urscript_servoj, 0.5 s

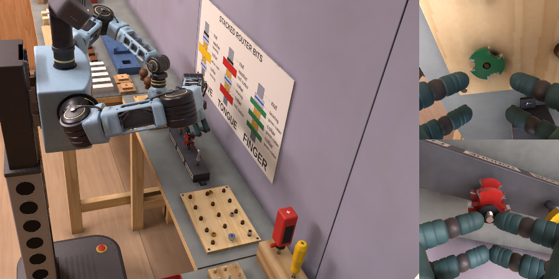R joints 108 21 -111 96 101 -67 -39, 480 -19 99, 11 9 -99, -35 93 4, 8, tips 19 -12 109, 19 12 109, -19 7 108, -19 -7 108. L joints 109 62 -123 120 -83 64 46, 400 206 38, -2 -17 -99, 99 -13 0, 33, tips 19 25 109, 19 -25 110, -19 -24 109, -19 24 109. Torso joints 651. Base. Camera 6 -1347 1044, 31 76 -57, 94 -32 9
servoj([1.8867, 0.3621, -1.9365, 1.6783, 1.7634, -1.1759, -0.6795]) # right
rq_move(237) # right
set_thumb([0.019, -0.012, 0.109]) # right
set_index([0.019, 0.012, 0.109]) # right
set_middle([-0.019, 0.007, 0.108]) # right
set_ring([-0.019, -0.007, 0.108]) # right
servoj([1.8992, 1.0747, -2.1499, 2.0955, -1.4530, 1.1189, 0.7982]) # left
rq_move(179) # left
set_thumb([0.019, 0.025, 0.109]) # left
set_index([0.019, -0.025, 0.110]) # left
set_middle([-0.019, -0.024, 0.109]) # left
set_ring([-0.019, 0.024, 0.109]) # left
set_torso([0.651])
set_base([0.000, 0.000, 0.0000])

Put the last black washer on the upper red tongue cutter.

servoj([1.9201, 0.3401, -1.9908, 1.6962, 1.7378, -1.1685, -0.2003]) # right
rq_move(255) # right
set_thumb([0.019, -0.008, 0.106]) # right
set_index([0.019, 0.006, 0.104]) # right
set_middle([-0.019, 0.002, 0.105]) # right
set_ring([-0.019, -0.003, 0.105]) # right
servoj([1.8980, 1.0736, -2.1504, 2.0944, -1.4535, 1.1177, 0.7982]) # left
rq_move(178) # left
set_index([0.019, -0.025, 0.109]) # left
